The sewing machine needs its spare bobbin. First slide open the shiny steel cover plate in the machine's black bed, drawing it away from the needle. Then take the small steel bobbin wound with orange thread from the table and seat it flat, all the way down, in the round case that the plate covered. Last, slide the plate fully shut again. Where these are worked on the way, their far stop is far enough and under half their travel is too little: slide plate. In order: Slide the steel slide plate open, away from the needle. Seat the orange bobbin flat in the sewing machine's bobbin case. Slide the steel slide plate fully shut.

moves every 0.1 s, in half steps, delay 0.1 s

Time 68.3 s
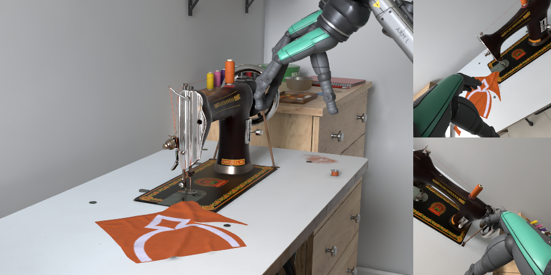C512 R549538619501600500409500541096t515488623i521606624m504606625r487607622l472604602e621513675 L537543528500600500591500459096t515512623i521394624m504394625r487393622l472396602e604549471

hold
Lm500502500
Li498500500m500519499r500511501l500502501
Li496500500m500544485r500542494l502524507
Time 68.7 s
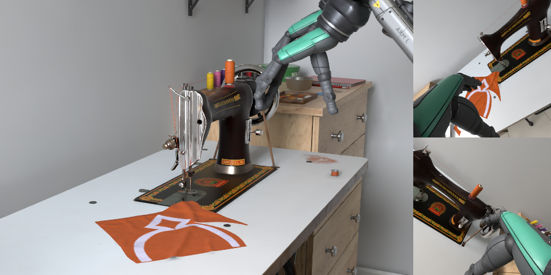C512 R549538619501600500409500541096t515488623i521606624m504606625r487607622l472604602e621513675 L537543528500600500591500459096t515512623i521394624m504395625r487393622l472396602e604549471

Li495500500m501555462r502563467l506554496
Lm502541456r503551448l507561468
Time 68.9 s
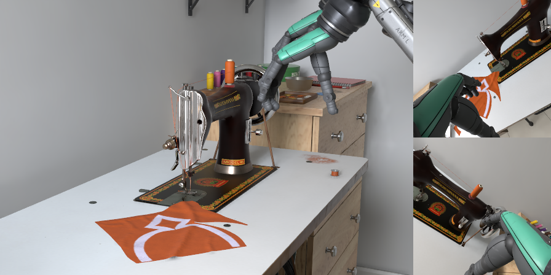C512 R549538619501600500409501541096t515488623i521606624m504606625r487607622l472604602e621513675 L537543528500600500591500459086t515512623i518395624m504428617r487423620l473411608e604549471

Li498500500m502518469l505539455
Lm501504487l501511465
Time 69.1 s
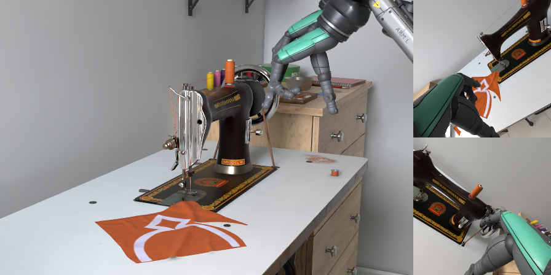C512 R549538619501600500409501541096t515488623i521606624m504606625r487607622l472604602e621513675 L537543528500600500591500459072t515512623i516396624m505455585r490460581l478459587e604549471

Lm500501494l500499484
Li500501500m500500495r500499495l500499494
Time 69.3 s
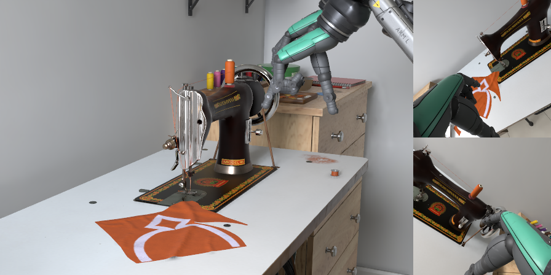C512 R549538619501600500409500541096t515488623i521606624m504606625r487607622l472604602e621513675 L537543528500600500591500459072t515512623i516395624m506456578r490461571l478462564e604549471

L493504502501500498500t500495501i500504501m500500497l501500497
L482512509504498498500i500504501
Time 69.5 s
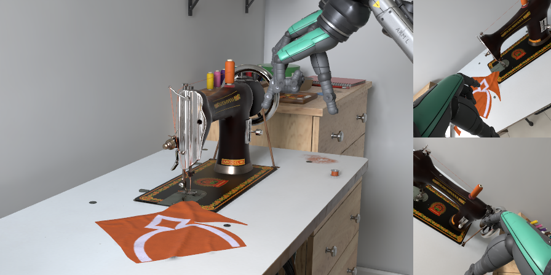C512 R549538619501600500409500541096t515488623i521606624m504606625r487607622l472604602e621513675 L537543528500600500591500459071t515512623i516396624m506457575r490460568l478461561e604549471

L463526519507498498500t500495501i500508501
L444538526513498498500t500493501i500508501
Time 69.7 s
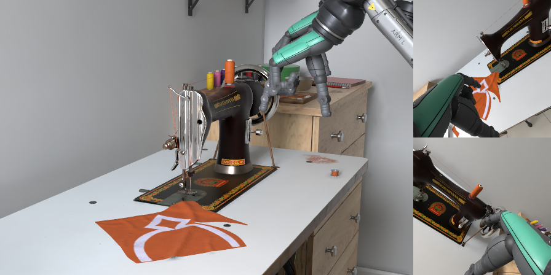C512 R549538619501600500409500541096t515488623i521606624m504606625r487607622l472604602e621513675 L535544529501600502591500460065t515508624i516399625m506456575r490460567l479461560e604548471

L430548532515496495500t500494500
L422552536518496494500t500495500i500505500
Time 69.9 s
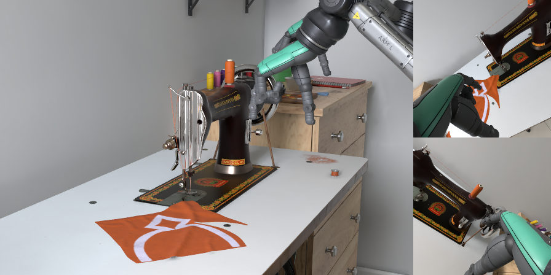C512 R549538619501600500409500541096t515488623i521606624m504606625r487607622l472604602e621513674 L528549532503600507592500460058t515504625i516405626m506456575r490460566l479461560e603546471

L419554539518496494500t500496500
L418554538520496496500t499495500i499504500
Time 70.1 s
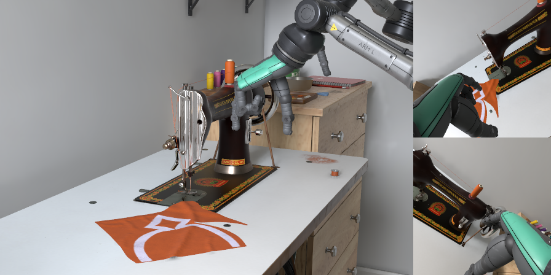C512 R549538619501600500409500541096t515488623i521606624m504606625r487607622l472604602e621513674 L520555536506599513592499461054t515501624i516408626m506456575r490460566l479461560e601540471

L418554535520494496500i499504500e467382530
L418554535518494497500t500496500i500505500
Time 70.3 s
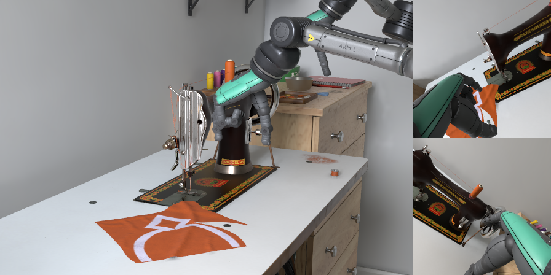C512 R549538619501600500409500541096t515488623i521606624m504606625r487607622l472604602e621513674 L514559540508598517593499462051t515499625i515409626m506456575r490460566l479461560e599526471

L418558538520494496500t500496500i500504500
R500500500 L416556536520494496500t500496500i500504500
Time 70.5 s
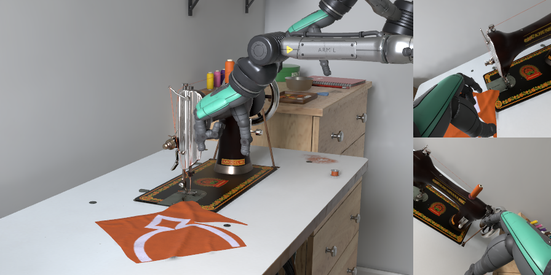C512 R549538619501600500409500541096t515488623i521606624m504606625r487607622l472604602e621512674 L504566545510596525594499465046t515496624i515413626m506456575r490460566l479461560e594516477

L418556538520494496500t500496500i500504500
L421554538518494497500t500496500i500504500
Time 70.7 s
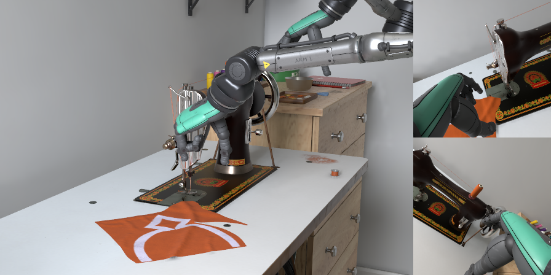C512 R549538619501600500409500541096t515488623i521606624m504606625r487607622l472604602e621512674 L495572549512594532594499466042t515493624i515415626m506456575r490460566l479461560e587512484

L433556538515496497500t500496500i500504500
L449556541t500496500i500505500
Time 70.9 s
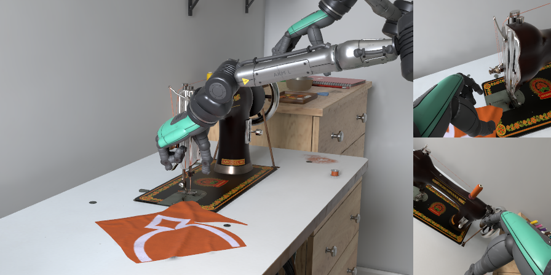C512 R549538619501600500409500541096t515488623i521606624m504606625r487607622l472604602e621512674 L487578553514592538595499468039t515491624i515418626m506456575r490460566l479461560e580514491

L466548537504498501500t500496500i500505500
L478536529t500496500i500505500
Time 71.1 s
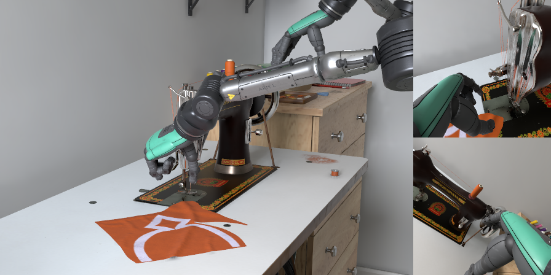C512 R549538619501600500409500541096t515488623i521606624m504606625r487607622l472604602e621512674 L482584558514591540595499468035t515489624i515421626m506456575r490460566l479461560e575518497

L489522517t500496500i500505500
L496508507t500496500i500505500
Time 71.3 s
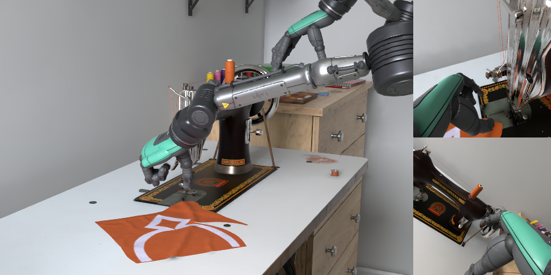C512 R549538619501600500409500541096t515488623i521606624m504606625r487607622l472604602e621512674 L480588560514591540595499469031t515486624i515424626m506456575r490460566l479461560e572520501

Lt500496500i500506500
L502498501t501496500i500506500
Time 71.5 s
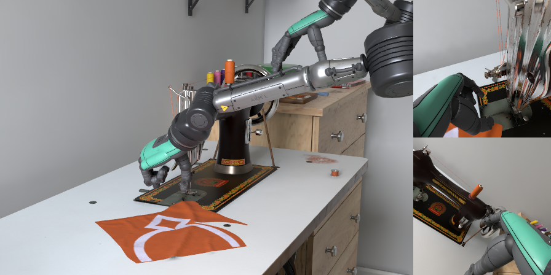C512 R549538619501600500409501541096t515488623i521606624m504606625r487607622l472604602e621512674 L480588561513591540595500469027t515484624i515427626m506456575r490460566l479461560e571521502

Lt501496500i500506500
Lt500495500i500506500
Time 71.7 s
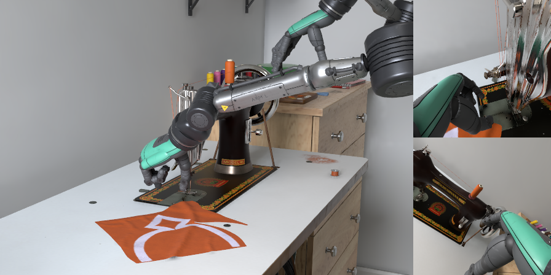C512 R549538619501600500409501541096t515488623i521606624m504606625r487607622l472604602e621512674 L480588561513591540595500469023t515482624i515430626m506456574r490460566l479461560e571521502

Lt500495500i500506500
Lt500495500i500506500
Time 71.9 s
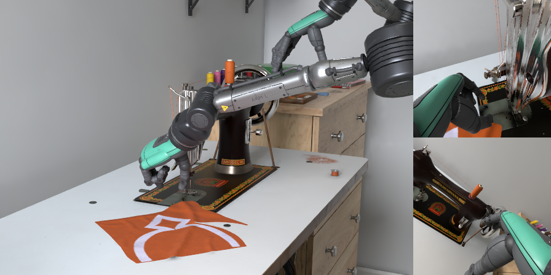C512 R549538619501600500409501541096t515488623i521606624m504606625r487607622l472604602e621512674 L480588561513591540595500469019t515479625i515434626m506456574r490460566l479461560e571521502

Lt500495500i500506500
Lt500495500i501506500
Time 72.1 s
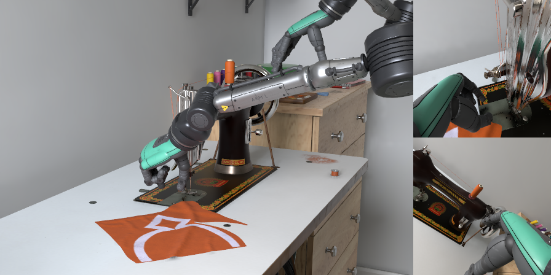C512 R549538619501600500409501541096t515488623i521606624m504606625r487607622l472604602e621512674 L480588561513590540595500469014t515476625i515437626m506456575r490460566l479461560e571521502

Lt500495500i501507500
Lt500495500i501507500
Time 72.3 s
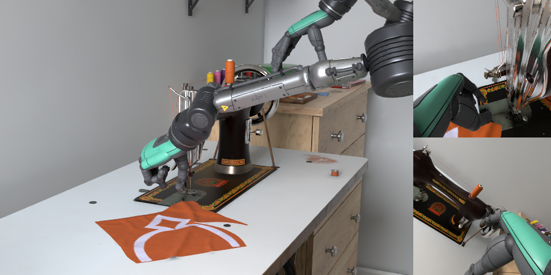C512 R549538619501600500409501541096t515488623i521606624m504606625r487607622l472604602e621512674 L480588561513590540595500469009t515473625i516441626m506456575r490460566l479461560e571521502

Lt500495500i501507500
Lt499495500
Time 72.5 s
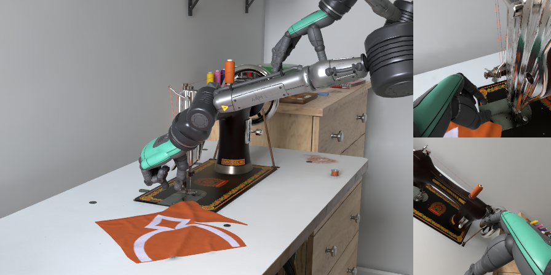C512 R549538619501600500409501541096t515488623i521606624m504606625r487607622l472604602e621512674 L480588561513590540595500469004t515470625i516445626m506456575r490460566l479461560e571521502

Lt499495500
L500504503t500494500
